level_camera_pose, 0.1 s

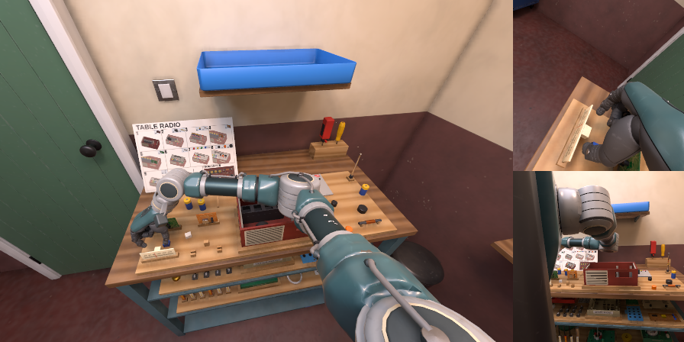R -312 540 304, 2 99 -14, -99 -1 -17, 30, tips 15 16 124, 15 77 125, 6 44 74, -10 41 66, -21 39 60. Base. Head -31 40. Camera 629, 0 64 77, 100 0 0
R422635326502599486401499483030t500500500i500500500m500500500r500500500l500500500 B500500500 E500500

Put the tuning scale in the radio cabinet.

R423640326502599487401500483022t500509499i501492499m500500499r500500499l500500499
